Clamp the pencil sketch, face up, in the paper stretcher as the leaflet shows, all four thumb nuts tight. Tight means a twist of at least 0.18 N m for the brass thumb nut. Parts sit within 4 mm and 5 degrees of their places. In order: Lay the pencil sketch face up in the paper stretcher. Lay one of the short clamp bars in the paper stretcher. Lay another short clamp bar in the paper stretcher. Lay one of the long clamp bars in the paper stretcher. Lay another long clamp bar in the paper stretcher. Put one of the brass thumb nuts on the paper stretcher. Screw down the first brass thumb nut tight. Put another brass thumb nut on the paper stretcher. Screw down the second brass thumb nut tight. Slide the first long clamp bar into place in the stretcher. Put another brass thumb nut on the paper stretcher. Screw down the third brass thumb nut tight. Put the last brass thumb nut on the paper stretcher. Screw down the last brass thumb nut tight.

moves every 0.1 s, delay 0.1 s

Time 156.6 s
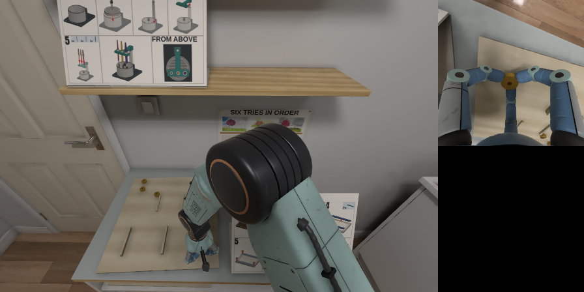C538 R483679322500600500402500521020t500480631i515508632m486508631e512540291

R501487530
R501494540
R501498545
R501500547
R501500547
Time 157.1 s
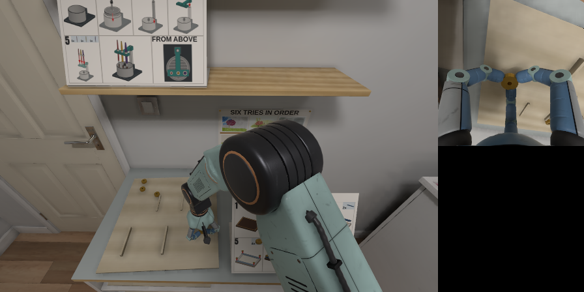C538 R484673342500600500402500521020t500480631i515508632m486508631e516544298

R501500547
R501500546i492495495m507494496
R501500541
R501500534
R500500524
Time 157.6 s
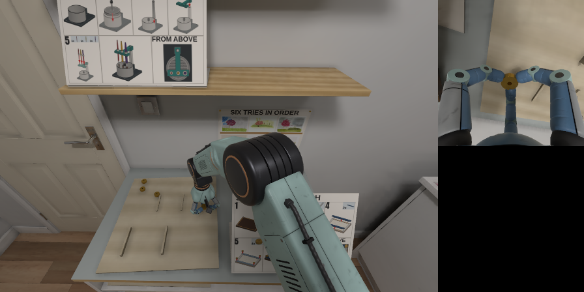C538 R484673364500600499402500521020t500480631i515508632m485508632e517555306

R500500514
hold
Ri493495495m507495495
R500499500t500506497i494495496
hold
